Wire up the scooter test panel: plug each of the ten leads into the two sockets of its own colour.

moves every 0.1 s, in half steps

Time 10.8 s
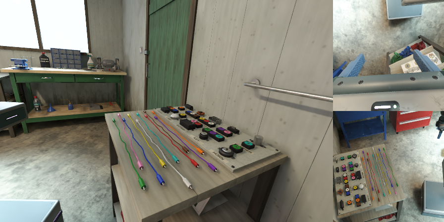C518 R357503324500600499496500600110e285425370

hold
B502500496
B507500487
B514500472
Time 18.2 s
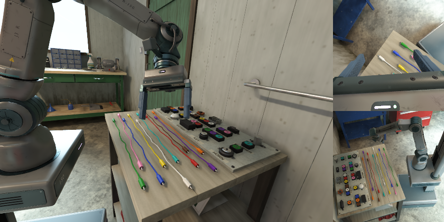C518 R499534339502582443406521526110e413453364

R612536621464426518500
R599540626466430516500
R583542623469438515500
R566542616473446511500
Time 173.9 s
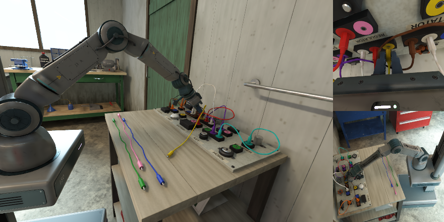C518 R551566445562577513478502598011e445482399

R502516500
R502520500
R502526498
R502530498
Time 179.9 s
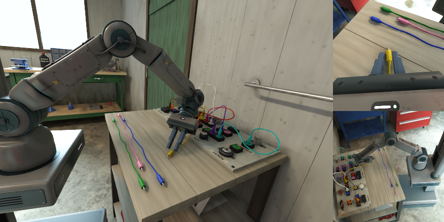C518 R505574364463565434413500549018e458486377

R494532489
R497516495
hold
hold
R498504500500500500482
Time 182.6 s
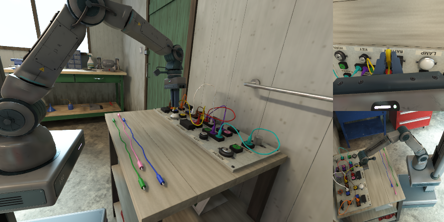C518 R510548418513598483452521585012e433464380

R506486587520516469500
R510488587522518470500
R515488584522518468500
R521492583520516467500
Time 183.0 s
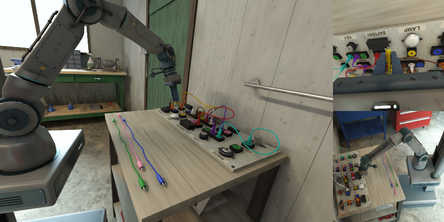C518 R512546433530595493466518592012e428463385

R525494584520516467500
R532496581522518468500
R536500578522518470500
R539524564520516469500
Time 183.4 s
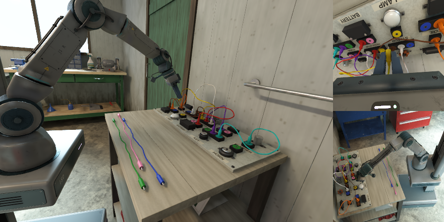C518 R518545450551586502481510598012e426466393

R538548548518516471500
R527568527514512478500
R519576510509506485500
R512564500
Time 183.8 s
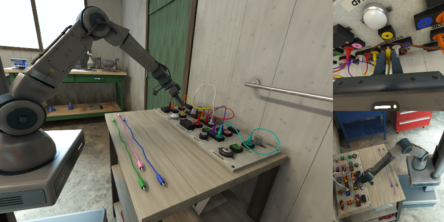C518 R525559457565576505490502599012e426472404

R506546499500502498500
R502522498
R500508498500500500500
hold
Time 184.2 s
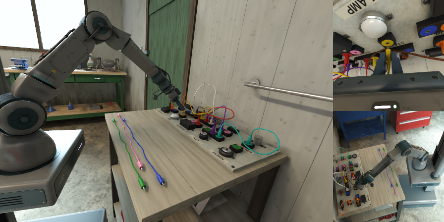C518 R525563457565576505490502599012e427474407

hold
R500482498
R498464498
R498452498
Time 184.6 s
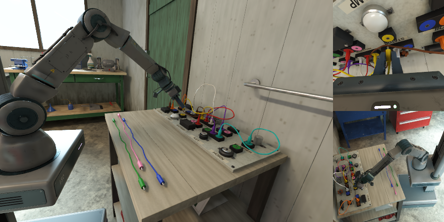C518 R525560457565576505490502599012e426473406

R498454500
R500458500502502500500
R500464498
R500478500
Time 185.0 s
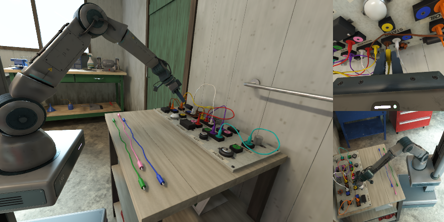C518 R525551457565576505491501600012e425470402

hold
hold
hold
hold
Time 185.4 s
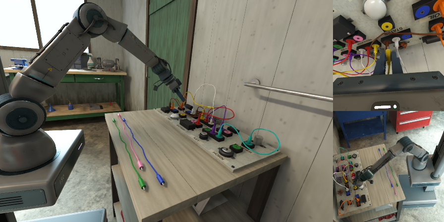C518 R525550457565576505491501600012e425469402

hold
hold
R493512497
R487524494
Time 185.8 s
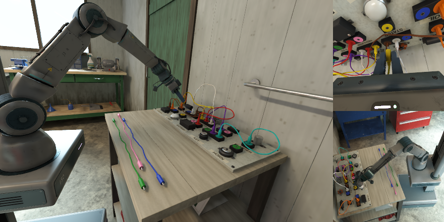C518 R524552457565576505491501600012e425469402

R483532493e495500503
R487534494e497502506
R491536496e498506512
R496538499e501510516
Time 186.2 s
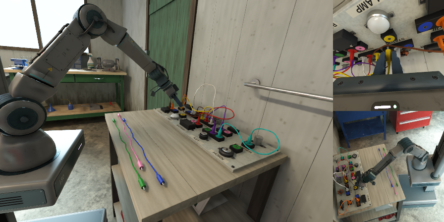C518 R522558456565576505491501600012e424470404

R502538500498500498500e505514517
R508534501e507516518
R515520505e512516512
R521508508e515514507
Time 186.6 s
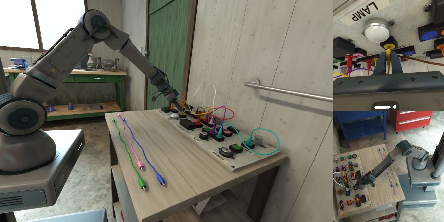C518 R524565457566575505491502600012e426473407

R515500507e512508502
R506500501e504502501
Re500500498
hold
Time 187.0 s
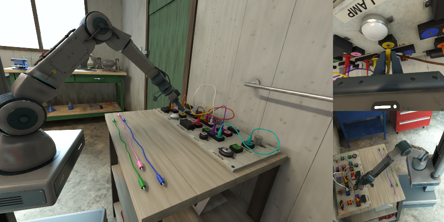C518 R525565457566575505491502600012e427474407

hold
R500498502502500500500
R497500504
R498504502
R498510500
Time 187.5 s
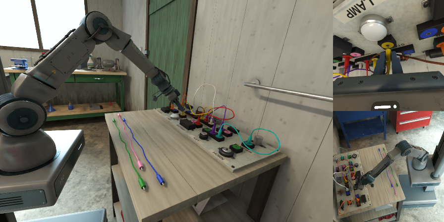C518 R525565457566575505491501600012e427474407

R500514500
R502516500
R502520500500500502500
R502528500
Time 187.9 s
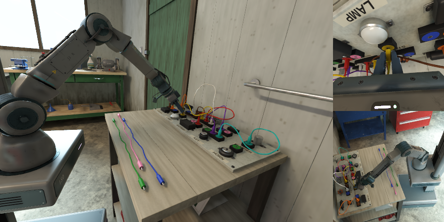C518 R525567457566575505491501600012e427475409

R502532500
R502534500
R502530500
hold
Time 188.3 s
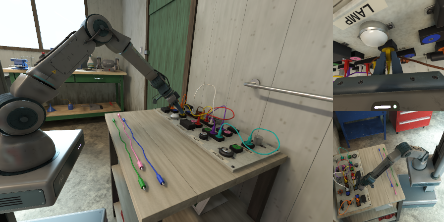C518 R525568457567574506491501600012e427476410

R502522500
R500512500
R500504500
R500496500
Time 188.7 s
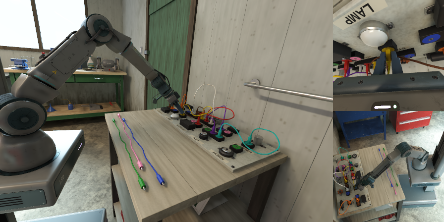C518 R525568457566575505491501600012e427476409

hold
hold
R500496500500500500510
R500496500500500500506
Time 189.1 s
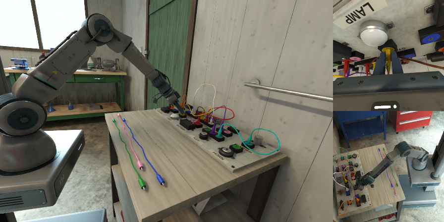C518 R525568457565575505491501600021e428476408

hold
R500500500
R498498500
R490488498
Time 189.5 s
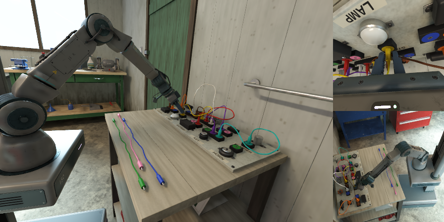C518 R525567457565576505491501600018e428475408

R478476498
R470464496
R466460496
R464458497502502502500
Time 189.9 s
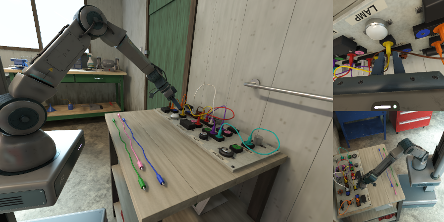C518 R519560457565576505491501600018e423471405

R462460497505504507500
R463462493509510516500
R459468490512516525500
R453476489515518531500
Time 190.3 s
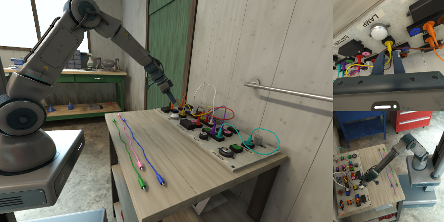C518 R511553456558581506498494600018e420465398

R449482489516518532500
R450490483518520532500
R449498480516520532500
R449506480516518532500
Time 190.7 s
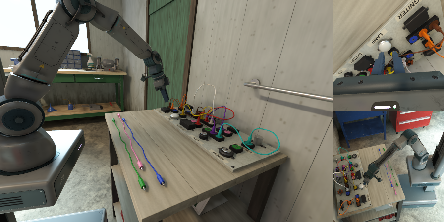C518 R500551452537592510517482597018e420461390

R449508480516518532500
R451508479516520532500
R451508479516520534500
R451508479516518532500
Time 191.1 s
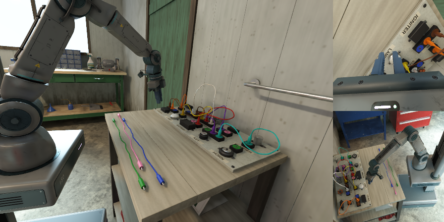C518 R489553448518597518535477591018e420459384

R451506479516518532500
R451508481516520532500
R451508481516520532500
R451508479518518532500
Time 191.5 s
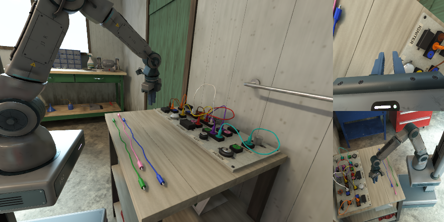C518 R480554444502596527550475583018e419457378

R451508479518518532500
R451508479516520532500
R451510479516520532500
R451512479516518532500
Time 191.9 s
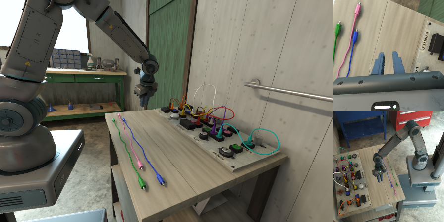C518 R469557440485589542568479570018e418456372

R453512479516518532500
R453514481516518532500
R453516479516520532500
R455520479516520532500
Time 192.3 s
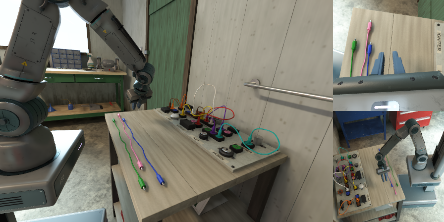C518 R460559436474580554579486559018e418455368

R455520479516518532500
R455522479517516530500
R457524482515516527500
R462522485509512518500
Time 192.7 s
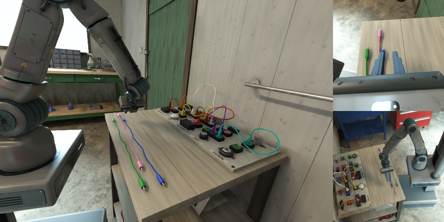C518 R449564432466565568589499546018e422456365

R470518488504506509500
R483510493
hold
hold
hold
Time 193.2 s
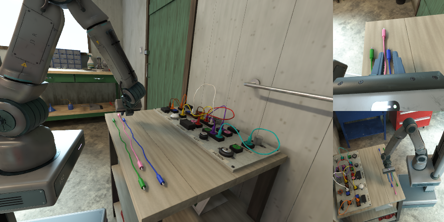C518 R446566431465563569589500545018e423457365

R495514507500498500500
R491528515
R490538521
R492540519500498500500
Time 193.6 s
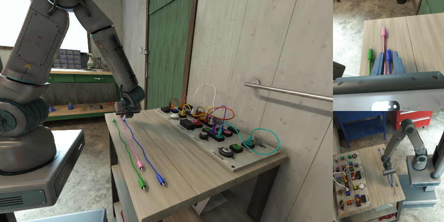C518 R445571433465563569589500546018e427459366

R493538515
R496530509
R497516504
hold
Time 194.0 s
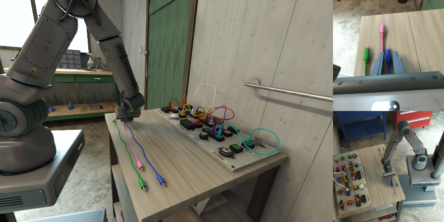C518 R444576435464563569588500547017e433462368

R498506500498500500483
hold
hold
hold
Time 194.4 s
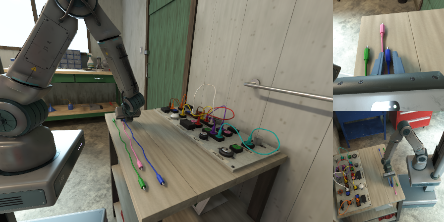C518 R444577435464563569588500547017e433462368

hold
hold
R502506502
hold
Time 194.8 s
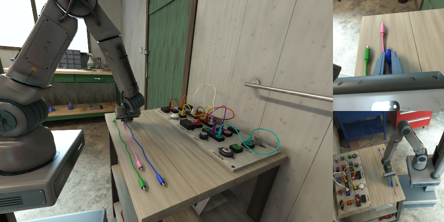C518 R444577435463563568588501547012e433462368

hold
hold
R502490498
R505470495499500496500
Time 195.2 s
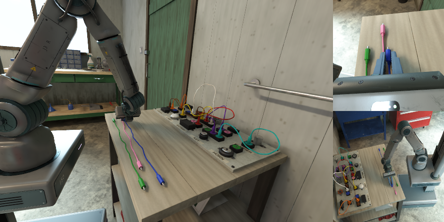C518 R444575435464564568588500547012e432462368

R506450489496496489500
R509440485493490484500
R517438487488484477500
R526440493487480471500
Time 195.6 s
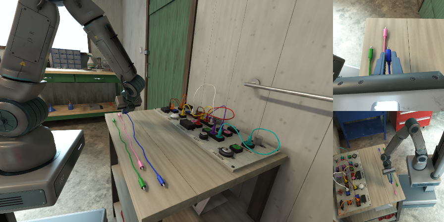C518 R446565433467570563585494552011e418455366

R536446501485478469500
R545454510485478469500
R551466520485478469500
R554474524485480469500
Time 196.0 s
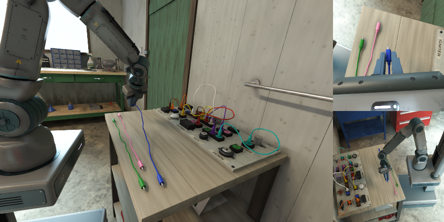C518 R457554435476584548571481568011e411453367

R556482529485480469500
R557486531487480469500
R557488533487480469500
R557488533485480469500
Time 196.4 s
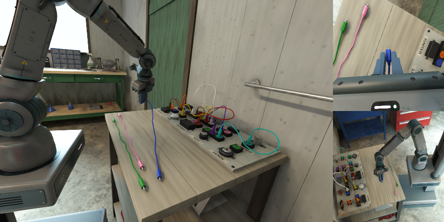C518 R469551441490593536555475579011e413454371

R557488533485480469500
R557486531485480469500
R557486531486478467500
R557488531486478467500
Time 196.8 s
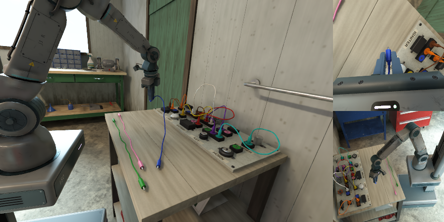C518 R481548448506596526536474590011e417456376

R557488531485480469500
R557488531487480469500
R557488533487480469500
R557488531486480467500
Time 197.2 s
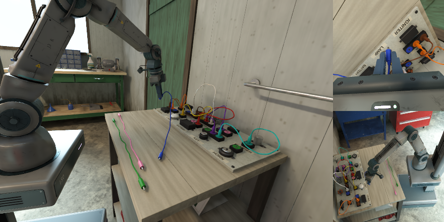C518 R493546454524595518517477596011e420459383

R557488531486480467500
R557486531485478469500
R559486531485478469500
R559488531485480469500
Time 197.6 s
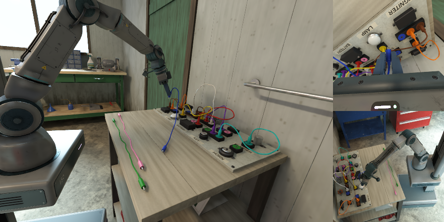C518 R505543460543590513498487599011e423463390

R557488531488480467500
R557488531487480469500
R557488531487482471500
R557486531490484476500
